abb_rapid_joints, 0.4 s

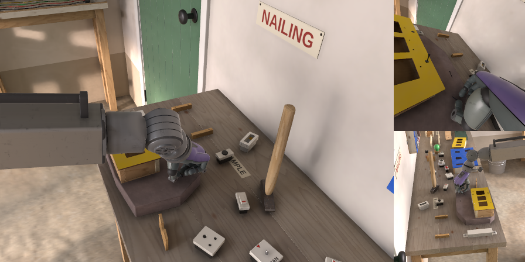R joints 11 82 188 25 -60 -46, 769 -59 40, -11 2 -99, 88 46 -9, 0, tips 18 36 104, 19 60 104, 6 36 86, -9 32 78, -19 32 70. Torso joints 663. Base. Camera 543 -547 601, 37 69 -62, 89 -45 3
MoveAbsJ [11.1,82.0,187.9,25.2,-60.4,-45.6], vmax, fine, tool0;
g_MoveTo 0.0;
Set_thumb [17.7,35.7,103.9];
Set_index [18.6,59.9,104.0];
Set_middle [6.1,35.8,86.3];
Set_ring [-9.1,31.8,78.1];
Set_little [-18.5,32.0,70.0];
Set_torso [662.6];
Set_base [0.0,0.0,0.0];

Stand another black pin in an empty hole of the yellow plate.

MoveAbsJ [11.0,81.9,188.3,25.2,-60.3,-45.6], vmax, fine, tool0;
Set_thumb [17.6,35.5,104.0];
Set_index [18.1,59.8,103.9];
Set_middle [6.0,36.0,86.4];
Set_ring [-9.1,31.6,77.6];
Set_little [-17.6,31.6,70.1];
Set_base [0.0,0.1,0.0];
